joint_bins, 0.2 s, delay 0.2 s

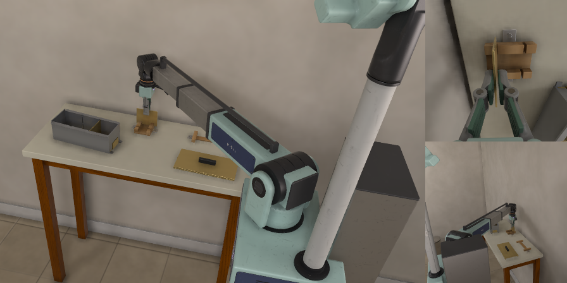R joints 48 87 188 183 0 -87 -48, 601 -622 79, 0 0 -100, 0 100 0, 6. Torso joints 715. Base. Camera 193 886 1050, 6 -81 -58, -98 -15 11

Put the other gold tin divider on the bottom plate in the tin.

128 129 128 128 128 127 128 0 128 128 128 128
